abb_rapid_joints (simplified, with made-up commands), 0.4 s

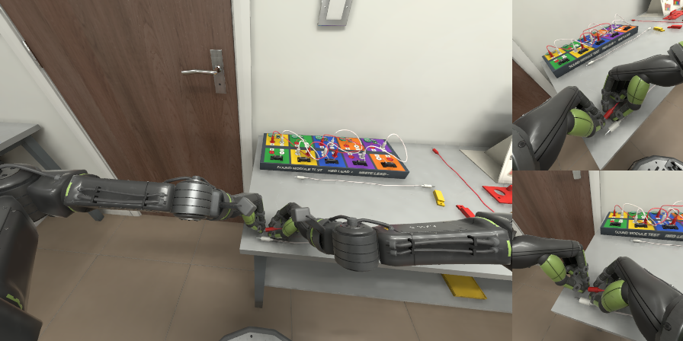R joints 82 45 -103 137 23 -58 128, 379 -7 13, 0 63 -77, 100 -3 -2, 2, tips 16 34 124, 16 60 125, 6 43 69, -10 41 61, -21 40 55. L joints 84 46 -97 130 49 -52 85, 382 23 15, -15 -38 -91, -94 35 0, 0, tips 15 -40 125, 17 -51 125, 7 -43 70, -10 -41 62, -21 -40 56. Torso joints 239. Base. Head 6 42. Camera 103 9 465, 74 7 -67, 10 -100 0
T_ROB_R: MoveAbsJ [81.6,44.7,-103.4,136.6,22.9,-57.6,127.9], v10, fine, tool0;
T_ROB_R: g_MoveTo 2.4;
T_ROB_R: Set_thumb [15.5,34.3,123.6];
T_ROB_R: Set_index [15.9,59.8,125.0];
T_ROB_R: Set_middle [6.4,43.5,68.6];
T_ROB_R: Set_ring [-9.5,41.3,60.9];
T_ROB_R: Set_little [-21.2,40.1,55.2];
T_ROB_L: MoveAbsJ [83.7,46.3,-96.6,130.5,48.7,-51.7,85.1], v10, fine, tool0;
T_ROB_L: g_MoveTo 0.0;
T_ROB_L: Set_thumb [15.0,-39.8,124.5];
T_ROB_L: Set_index [16.8,-50.9,125.5];
T_ROB_L: Set_middle [6.5,-43.5,70.4];
T_ROB_L: Set_ring [-9.6,-40.8,62.5];
T_ROB_L: Set_little [-21.1,-39.6,56.4];
Set_torso [239.4];
Set_base [0.0,0.0,0.0];
Set_head [5.7,42.0];

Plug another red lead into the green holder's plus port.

T_ROB_R: MoveAbsJ [81.6,44.6,-103.5,136.5,23.2,-57.5,127.8], v10, fine, tool0;
T_ROB_R: g_MoveTo 0.5;
T_ROB_R: Set_thumb [15.5,35.1,123.5];
T_ROB_R: Set_index [16.1,57.7,125.0];
T_ROB_R: Set_middle [6.3,43.5,68.6];
T_ROB_R: Set_ring [-9.6,41.5,61.6];
T_ROB_R: Set_little [-21.0,40.1,55.1];
T_ROB_L: MoveAbsJ [83.5,46.2,-96.3,130.6,48.4,-52.0,85.3], v10, fine, tool0;
T_ROB_L: Set_thumb [15.1,-47.0,122.7];
T_ROB_L: Set_index [17.7,-45.7,123.4];
T_ROB_L: Set_middle [6.5,-43.5,68.4];
T_ROB_L: Set_ring [-9.6,-40.8,60.5];
T_ROB_L: Set_little [-20.7,-40.3,55.4];
Set_base [0.1,-0.1,0.0];
